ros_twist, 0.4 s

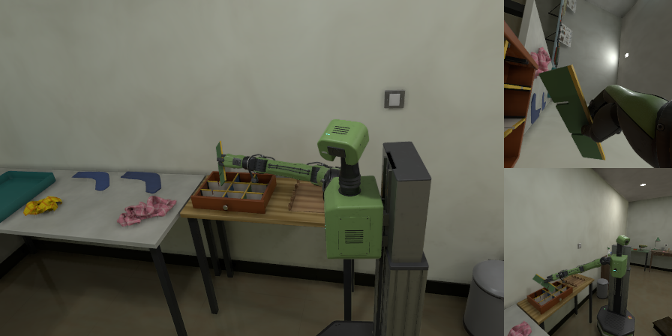R 619 -605 206, 66 -72 -22, 72 53 44, 0, tips 15 40 123, 24 54 125, 6 54 125, -10 36 64. Base. Camera 141 1038 1068, 17 -86 -48, -98 -13 -12

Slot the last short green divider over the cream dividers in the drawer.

twist: {linear: {x: 0.044, y: -0.079, z: -0.007}, angular: {x: 0.28, y: 0.11, z: -0.62}}
gripper: {position: 0.000}
thumb: {thumb_x: 0.000, thumb_y: 0.000, thumb_z: 0.000}
index: {index_x: 0.000, index_y: 0.000, index_z: 0.000}
middle: {middle_x: 0.000, middle_y: 0.000, middle_z: 0.000}
ring: {ring_x: 0.000, ring_y: 0.000, ring_z: 0.000}
cmd_vel: {linear: {x: 0.000, y: 0.000}, angular: {z: 0.000}}
